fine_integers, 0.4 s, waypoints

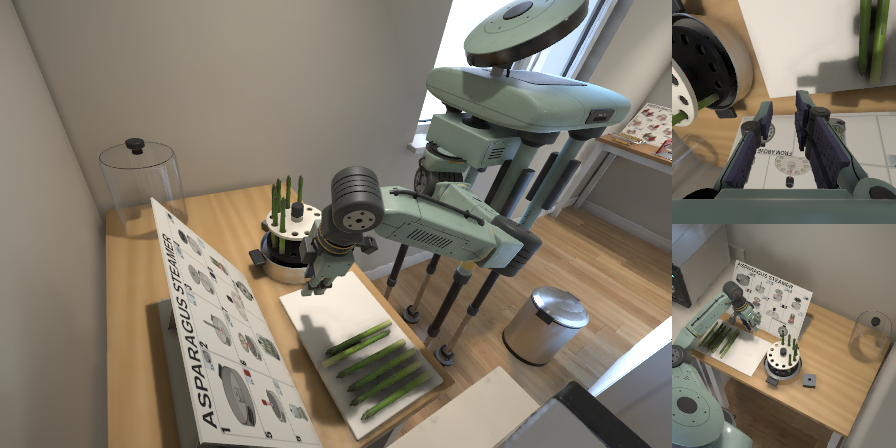R 721 182 979, 4 -32 -95, 20 93 -31, 26. Base. Camera 925 543 1423, -45 -67 -59, -87 47 12
72064,18204,97853,2906,30167,-4908,2624,0,0,0

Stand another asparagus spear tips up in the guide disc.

71833,20670,96494,14733,27407,-1714,2624,-28,20,2
